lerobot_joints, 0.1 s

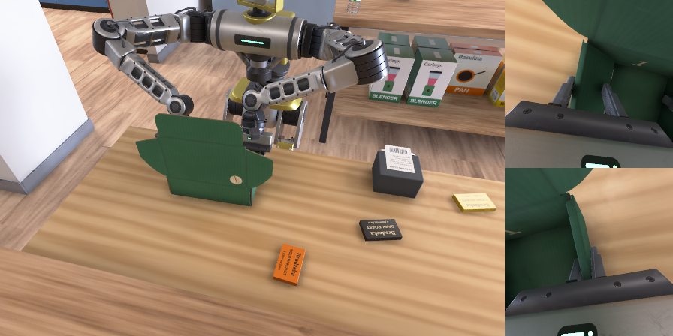R joints 101 34 -123 114 -121 57 -93, 464 -122 22, 42 4 -91, 10 -99 0, 9. L joints 107 27 -120 119 -115 68 -75, 436 94 66, 44 4 -90, 11 -99 1, 51. Torso joints 357. Base. Camera 1070 308 711, -69 -22 -68, -31 95 0
{"right_j1.pos": 101.1, "right_j2.pos": 33.8, "right_j3.pos": -123.4, "right_j4.pos": 113.8, "right_j5.pos": -121.1, "right_j6.pos": 56.9, "right_j7.pos": -93.2, "right_grip.pos": 9, "left_j1.pos": 106.9, "left_j2.pos": 27.2, "left_j3.pos": -120.1, "left_j4.pos": 119.1, "left_j5.pos": -115.1, "left_j6.pos": 67.6, "left_j7.pos": -74.6, "left_grip.pos": 46, "t1.pos": 357.0, "forward.pos": 0.0, "left.pos": 0.0, "turn_left.pos": 0.0}

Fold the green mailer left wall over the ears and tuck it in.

{"right_j1.pos": 100.2, "right_j2.pos": 33.6, "right_j3.pos": -123.7, "right_j4.pos": 113.8, "right_j5.pos": -123.4, "right_j6.pos": 56.7, "right_j7.pos": -91.6, "right_grip.pos": 7, "left_j1.pos": 105.3, "left_j2.pos": 26.3, "left_j3.pos": -122.1, "left_j4.pos": 117.4, "left_j5.pos": -117.4, "left_j6.pos": 65.7, "left_j7.pos": -73.8, "left_grip.pos": 42, "t1.pos": 357.5, "forward.pos": -0.1, "left.pos": 0.0, "turn_left.pos": 0.0}
